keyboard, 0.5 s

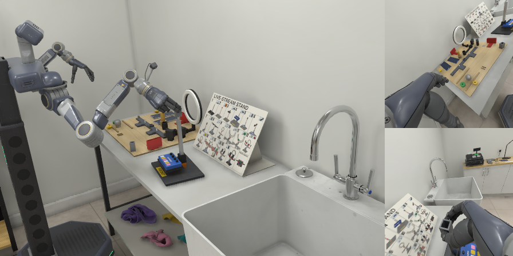R -109 527 1632, 66 71 25, 36 -1 -93, 21, tips 16 28 124, 23 64 125, 7 64 125, -10 43 56, -22 42 51. L -707 535 2333, 1 98 -17, -100 0 -10, 96, tips 15 12 123, 21 -106 124, 4 -106 125, -12 -107 122, -28 -104 102. Base. Camera 828, -3 36 93, 100 8 0

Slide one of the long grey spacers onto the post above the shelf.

R> f13 x15 index 0 1 1
